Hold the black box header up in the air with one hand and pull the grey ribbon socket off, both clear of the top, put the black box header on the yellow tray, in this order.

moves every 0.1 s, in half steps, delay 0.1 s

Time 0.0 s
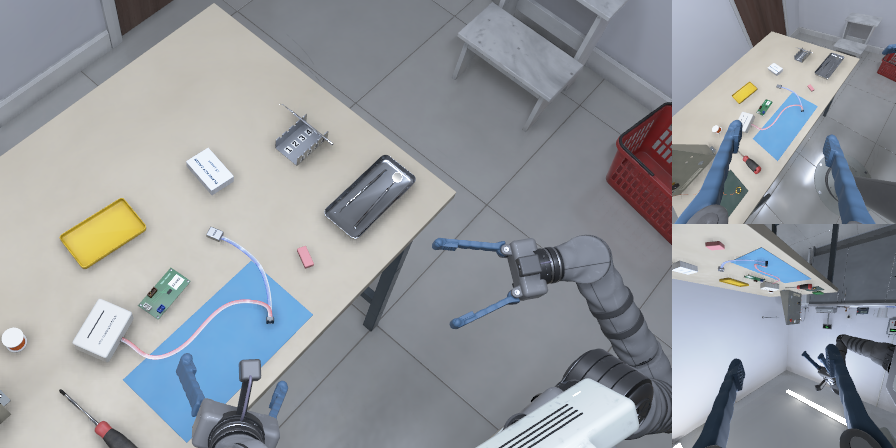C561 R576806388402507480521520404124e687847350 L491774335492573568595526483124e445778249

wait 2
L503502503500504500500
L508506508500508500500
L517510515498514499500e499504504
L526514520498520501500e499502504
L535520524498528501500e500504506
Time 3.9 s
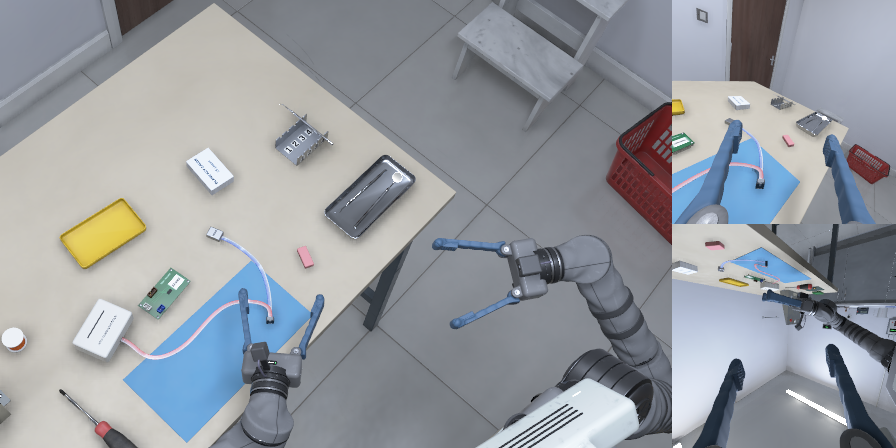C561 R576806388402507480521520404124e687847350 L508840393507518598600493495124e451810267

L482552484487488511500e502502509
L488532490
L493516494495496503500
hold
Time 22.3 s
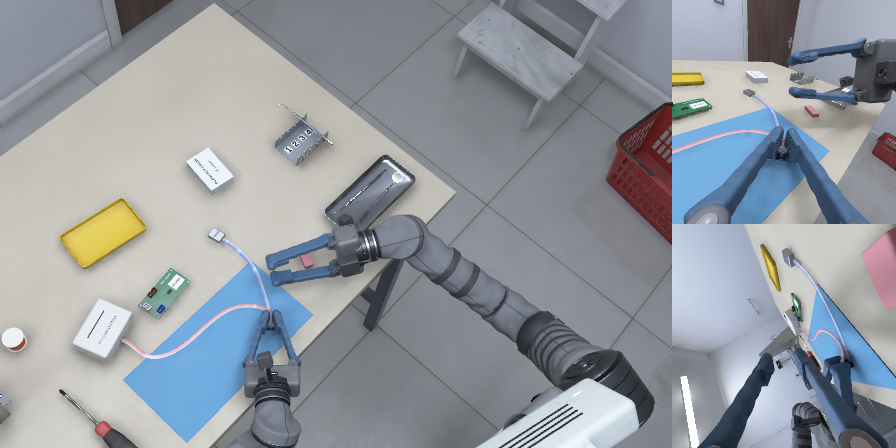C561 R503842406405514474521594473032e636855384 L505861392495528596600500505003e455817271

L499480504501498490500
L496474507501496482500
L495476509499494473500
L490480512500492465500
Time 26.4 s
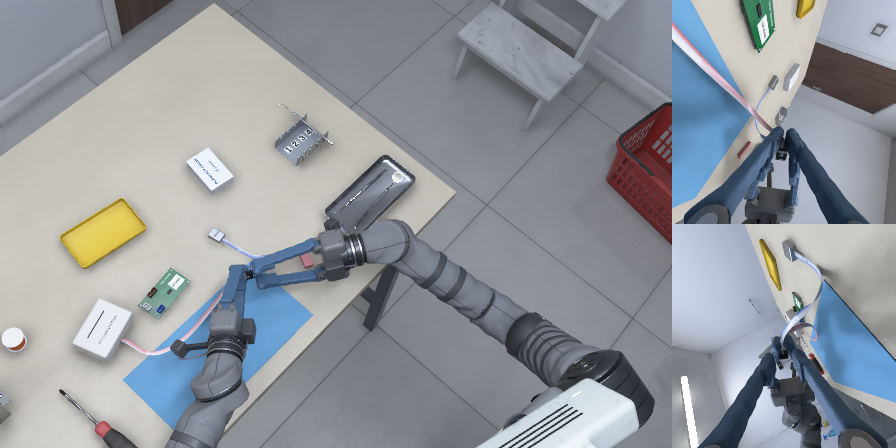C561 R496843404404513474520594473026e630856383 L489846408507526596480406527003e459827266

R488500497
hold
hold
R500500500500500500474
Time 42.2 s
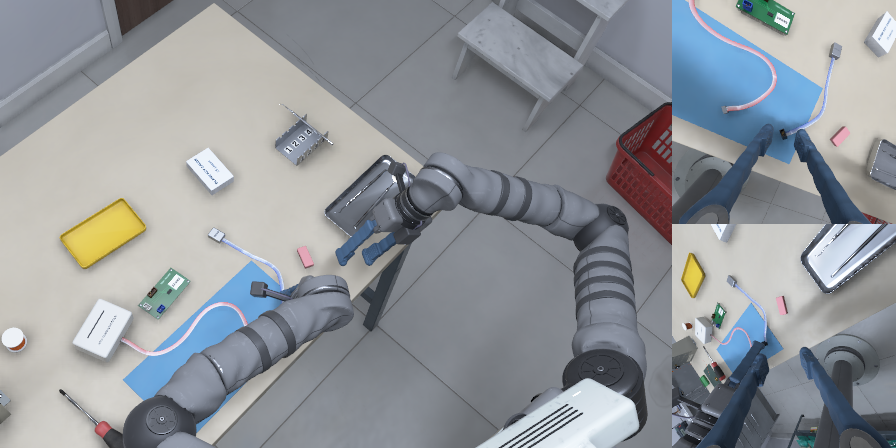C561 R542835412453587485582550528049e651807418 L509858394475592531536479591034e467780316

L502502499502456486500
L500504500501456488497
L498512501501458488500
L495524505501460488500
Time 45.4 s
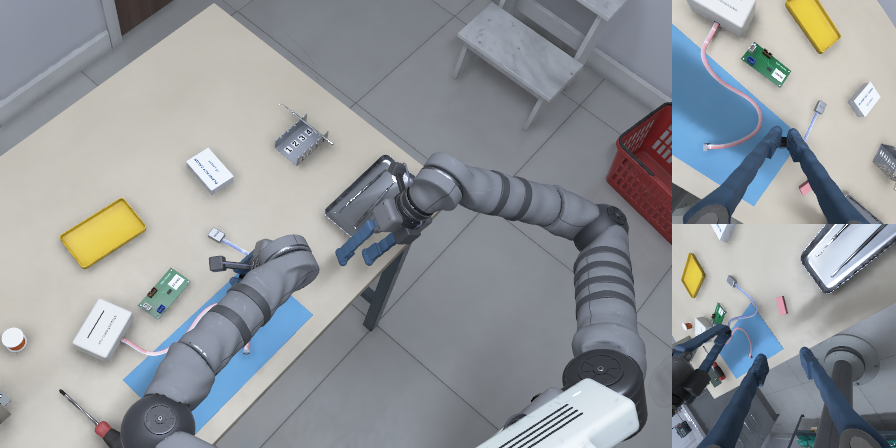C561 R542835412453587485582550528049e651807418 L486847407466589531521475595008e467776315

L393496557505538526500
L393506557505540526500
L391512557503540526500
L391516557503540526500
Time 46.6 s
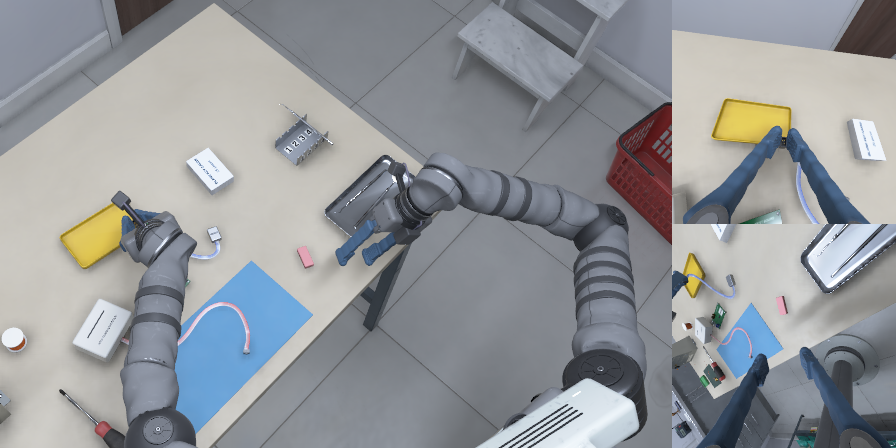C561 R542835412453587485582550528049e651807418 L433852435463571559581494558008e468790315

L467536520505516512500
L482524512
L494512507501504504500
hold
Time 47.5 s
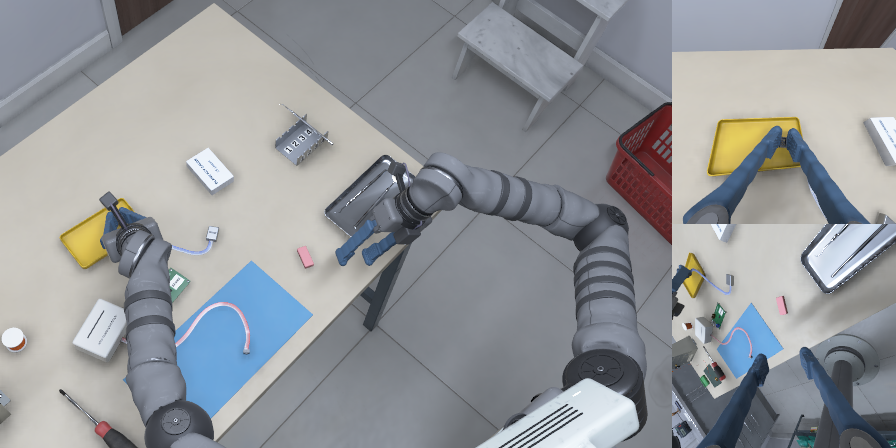C561 R542835412453587485582550528049e651807418 L426858440464567565588500548008e473796319

L498506499
L499514498
L499520498
L499522498
L498520499
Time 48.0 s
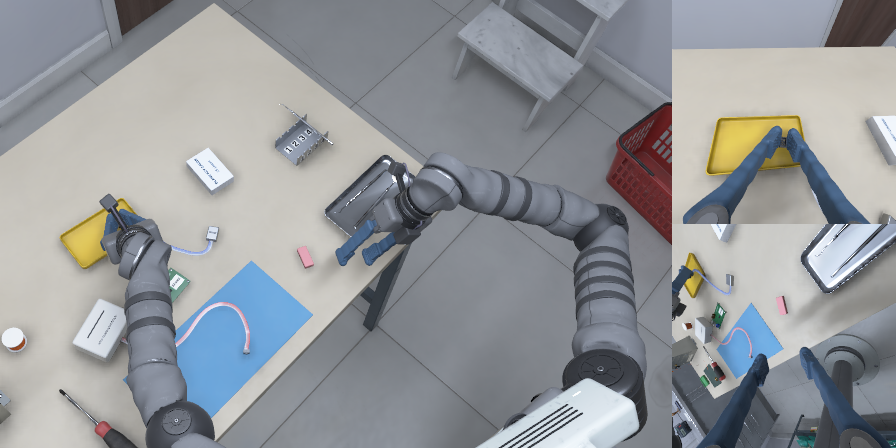C561 R542835412453587485582550528049e651807418 L426860439464567565588500548008e473797319

L498516499
L500512500
L500506500500500500517
hold
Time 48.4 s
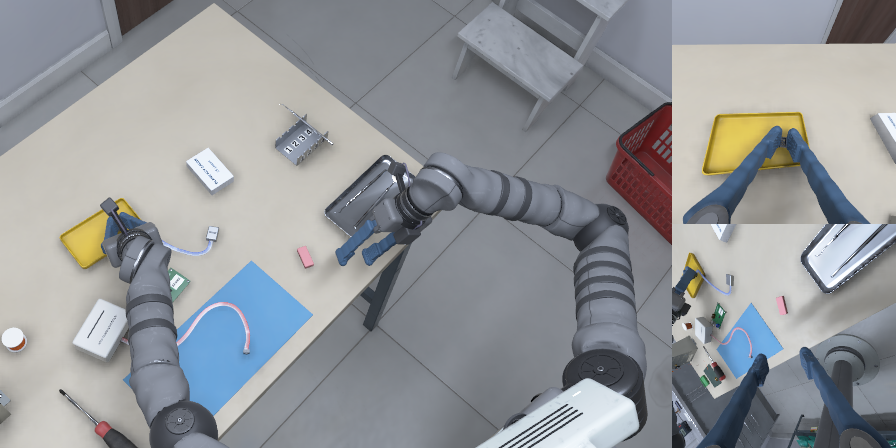C561 R542835412453587485582550528049e651807418 L426863439464567565588500548008e474799320

hold
hold
hold
hold
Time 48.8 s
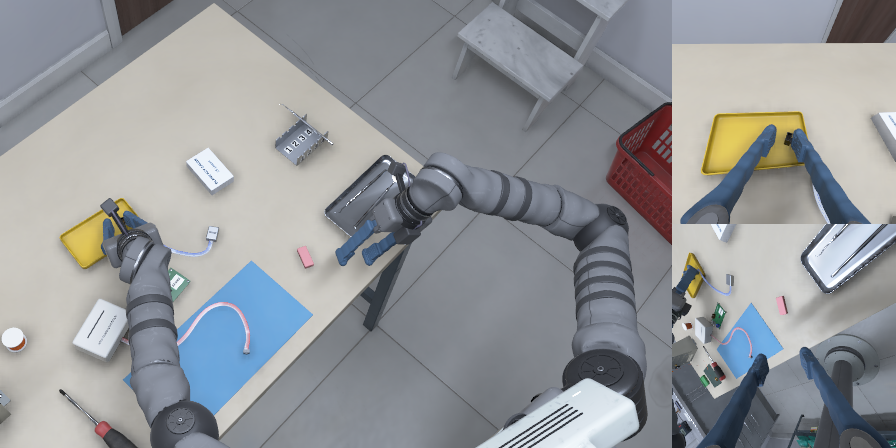C561 R542835412453587485582550528049e651807418 L426863439464567565588500548025e474799320

L501488498500500500503
L501472496500500500510
L506448485
L516428473500500500507
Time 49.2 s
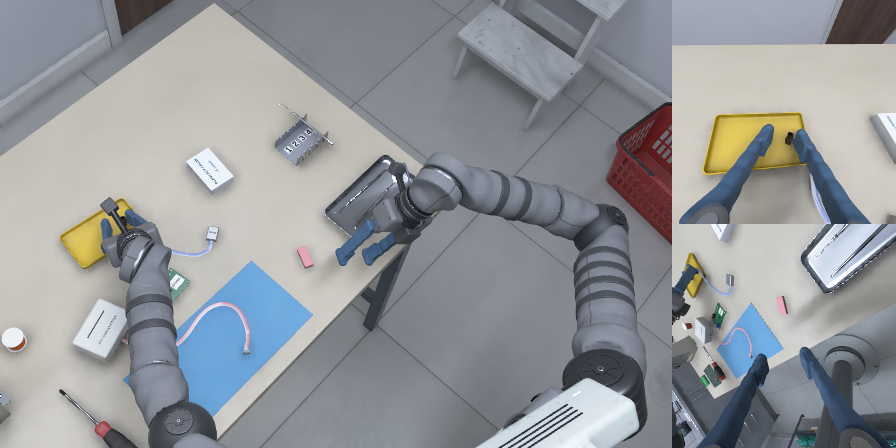C561 R542835412453587485582550528049e651807418 L426861439464567565588500548035e473798319

L526412451e427436428
L535408435500500500506
L539412428
L538420432
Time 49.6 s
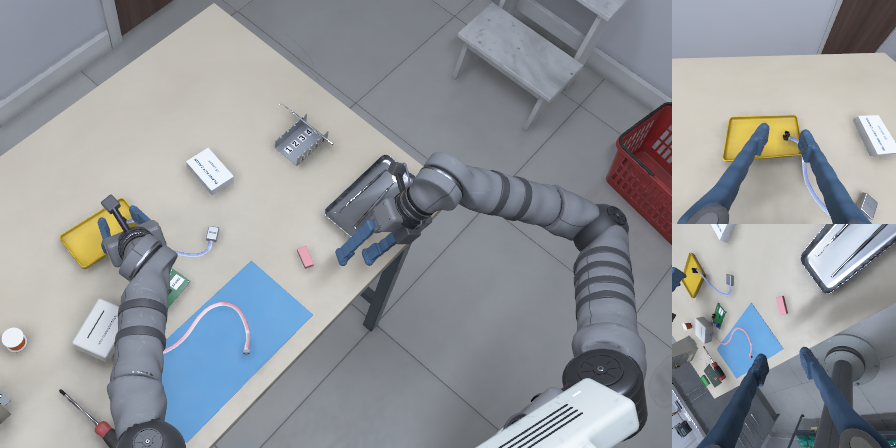C561 R542835412453587484582550528049e651807418 L429848433464566565588501548048e462789308

L530438446
L521456462
L512476479
L507490490499500498503
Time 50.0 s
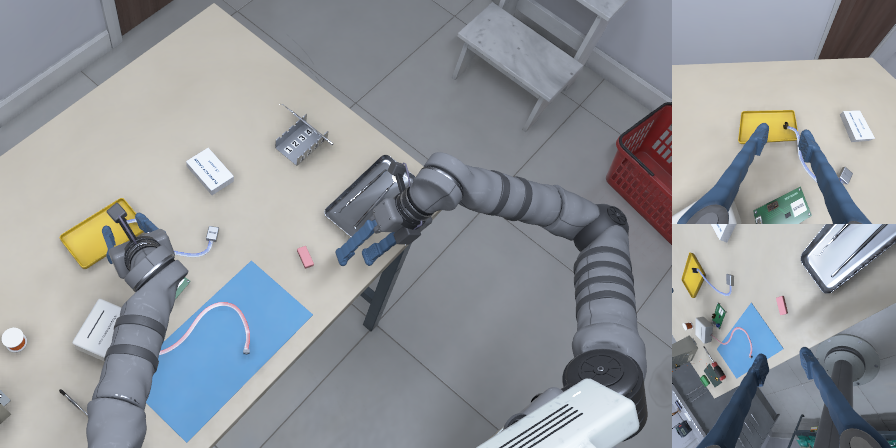C561 R542835412453587484582550528049e651807418 L435837423464566565588501548048e455782298

L503498497498500499503
L501500498500500500503
L500500500500500500503
hold
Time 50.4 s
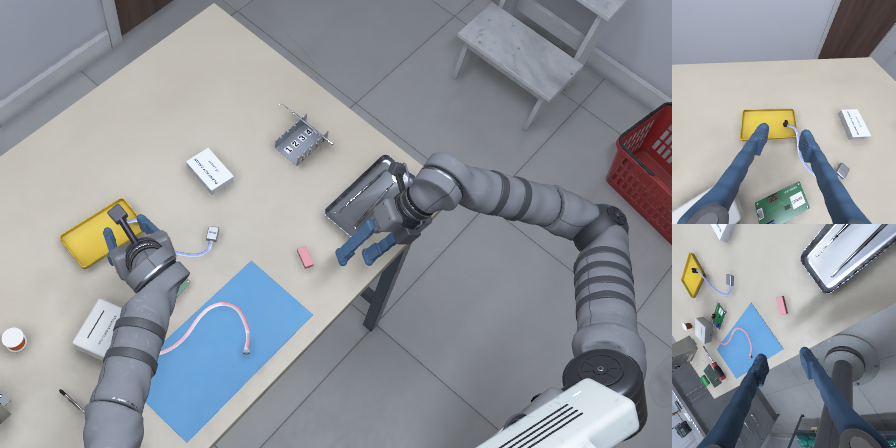C561 R542835412453587485582550528049e651807418 L435836422464567565588500548049e454781296

hold
hold
hold
hold
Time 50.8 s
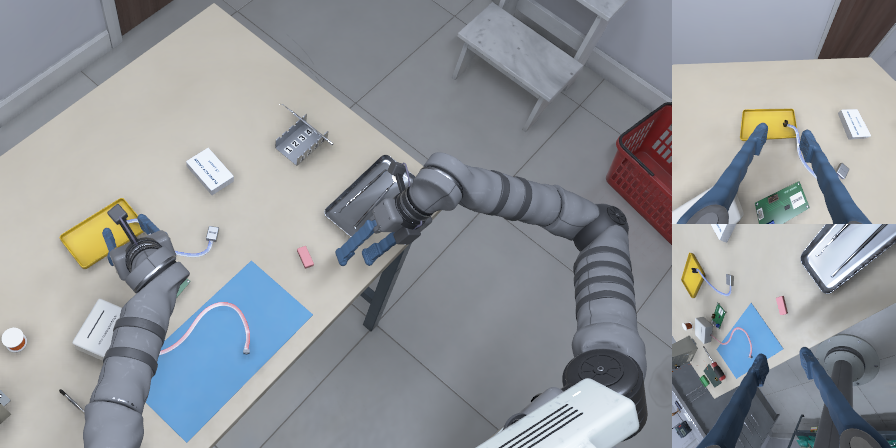C561 R542835412453587485582550528049e651807418 L435836422464567565588500548051e454781296

hold
hold
hold
hold
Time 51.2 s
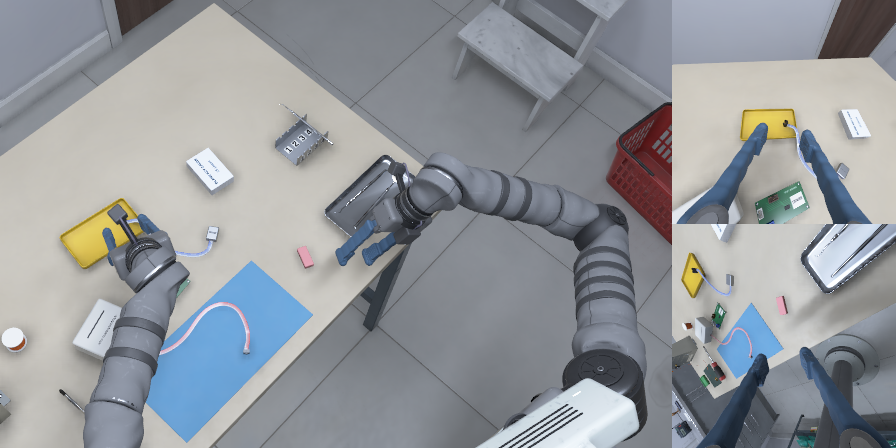C561 R542835412453587485582550528049e651807418 L435836422464567565588500548051e454781296

done
